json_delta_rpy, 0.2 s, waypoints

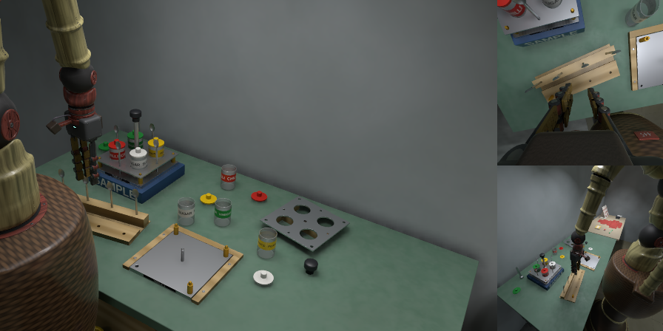R 363 198 162, 1 -1 -100, 0 -100 1, 34. Base. Camera -297 -838 896, 69 52 -50, 64 -77 8

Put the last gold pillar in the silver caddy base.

{"arm": {"position": {"x": -27.3, "y": 45.2, "z": -15.6}, "rotation": {"roll": 0.6, "pitch": 0.4, "yaw": 0.0}}, "base": {"forward": 0.1, "left": 0.1, "turn_left": 0.0}}
